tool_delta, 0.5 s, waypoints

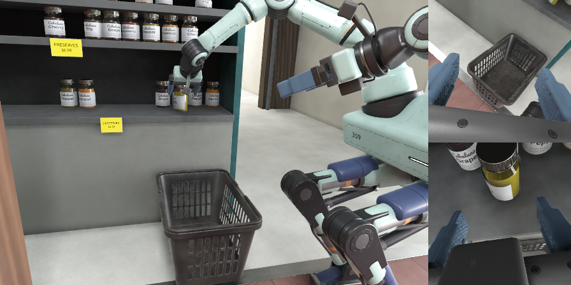R -113 159 1142, -23 65 73, 96 3 28, 88. L 169 64 596, -66 44 61, 66 -5 75, 94. Camera 724, 1 30 95, 100 -4 0

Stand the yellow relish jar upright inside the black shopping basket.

R506502501499500497500 L500500500
